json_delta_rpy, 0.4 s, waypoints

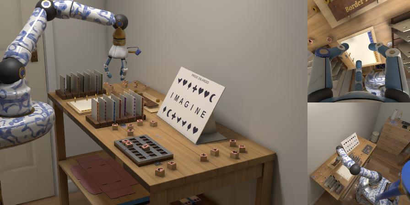R 555 58 146, -2 9 -100, -80 -61 -4, 56, tips 0 -36 147, 31 18 147, -31 18 147. Base. Camera -281 -1834 679, 45 84 -31, 88 -48 0

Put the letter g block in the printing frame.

{"arm": {"position": {"x": 30.6, "y": 113.5, "z": -43.8}, "rotation": {"roll": 1.6, "pitch": -1.9, "yaw": 7.3}, "thumb": {"thumb_x": 0.0, "thumb_y": -0.1, "thumb_z": 0.0}, "index": {"index_x": 0.3, "index_y": -0.3, "index_z": -0.1}, "middle": {"middle_x": -0.1, "middle_y": 0.1, "middle_z": -0.1}}, "base": {"forward": 0.5, "left": 0.0, "turn_left": 0.0}}
